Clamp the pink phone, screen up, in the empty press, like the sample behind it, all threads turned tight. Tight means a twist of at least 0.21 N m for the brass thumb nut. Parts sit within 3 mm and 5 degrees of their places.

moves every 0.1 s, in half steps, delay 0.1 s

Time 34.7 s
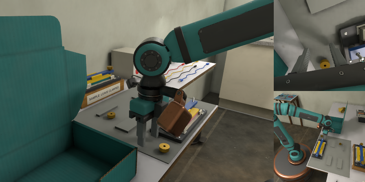C521 R509588382500600501565499576049

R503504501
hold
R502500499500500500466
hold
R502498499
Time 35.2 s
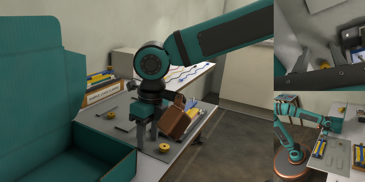C521 R509589382500600501565499576033

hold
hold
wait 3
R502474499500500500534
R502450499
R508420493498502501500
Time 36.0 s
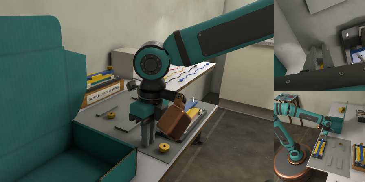C521 R509587382500600501565499576031

R521412485498506501500
R544438467500512500500
R562480456500516500500
R555520462500514500500
R533538477500510500500
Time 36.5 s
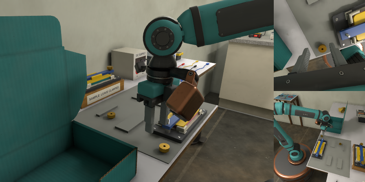C521 R517575376500600500570500571049

R512534492
R503516497
hold
hold
R502510499500488500500
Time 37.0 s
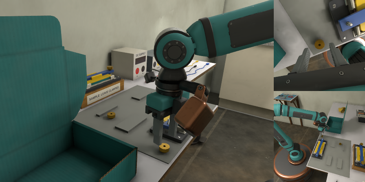C521 R519580374500600500573500569049

R503522501500478500500
R503534501500478500500
R502536499500486500500
R504534499500494500500
R502526499
